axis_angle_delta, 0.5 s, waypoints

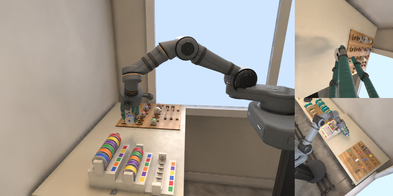R 709 -70 132, 20 -50 -84, 79 -43 44, 56. Base. Camera 435 857 556, 18 -93 -32, -98 -18 -3

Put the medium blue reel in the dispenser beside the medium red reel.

position: -7.7 16.5 1.2; rotation: 0.01 1.00 -0.02 5.2; gripper: 5.0
base: 0.0 0.0 0.0
